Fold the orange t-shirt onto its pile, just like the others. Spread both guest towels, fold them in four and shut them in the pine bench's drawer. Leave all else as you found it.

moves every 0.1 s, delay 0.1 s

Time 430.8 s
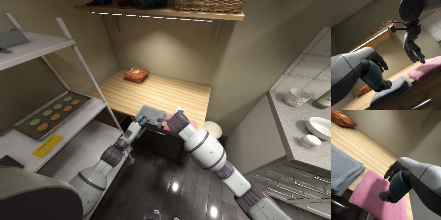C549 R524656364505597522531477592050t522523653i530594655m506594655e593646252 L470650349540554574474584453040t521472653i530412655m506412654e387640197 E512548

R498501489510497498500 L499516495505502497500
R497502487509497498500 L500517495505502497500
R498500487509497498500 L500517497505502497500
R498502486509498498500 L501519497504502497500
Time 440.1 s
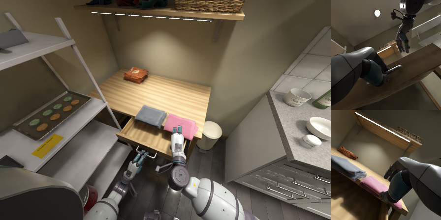C549 R519656334510567574509426566050t522523653i530594655m506594655e611647214 L468693316552517584491598485001t522451652i529430654m506431652e410646182 E512548

L494498485t502479491m500504497
L495498488
R500499499 L496498491
hold
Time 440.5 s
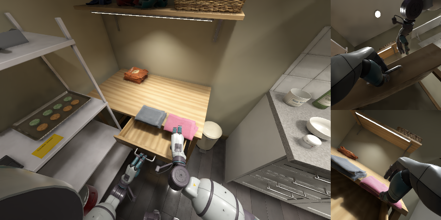C549 R519656334510567574508426566050t522523653i530594655m506594655e611647214 L466693312552517584491598485000t522451652i529430654m506431652e409644179 E512548

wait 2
L498498495
L497498493
L496499491
L495499488
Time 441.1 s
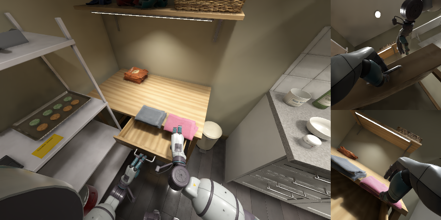C549 R519656334510567574509426566050t522523653i530594655m506594655e611647214 L466693311552517584491598485000t522451652i529430654m506431652e408644178 E512548

L494498486
L494498484
L493499484
L493499483
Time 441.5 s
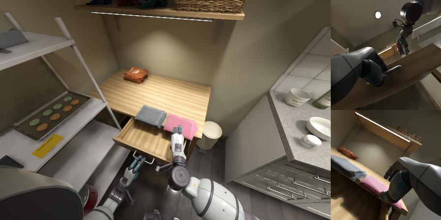C549 R519656334510567574509426566050t522523653i530594655m506594655e611647214 L464693307552517584491598485000t521451652i529430654m506431652e408642176 E512548

L493499482
L492499481
L492499482
L493499484
